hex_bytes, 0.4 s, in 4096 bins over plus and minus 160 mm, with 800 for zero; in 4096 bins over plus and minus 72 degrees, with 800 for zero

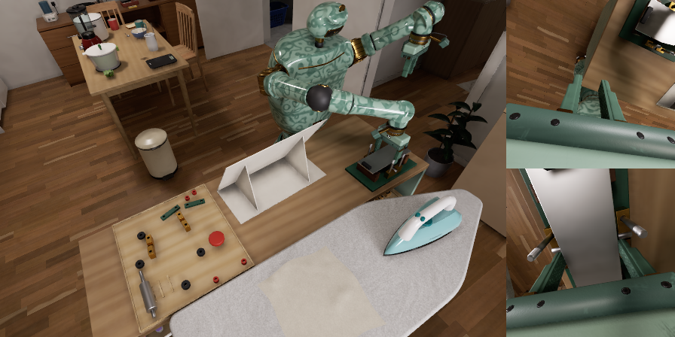R 483 813 830, 1 100 0, -52 0 86, 79. L 583 585 1065, 0 100 0, -76 0 -65, 26. Base. Camera 889, -5 72 69, 100 6 0

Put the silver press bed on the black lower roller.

8008058698008008005E9800800800800800800C2A800800800
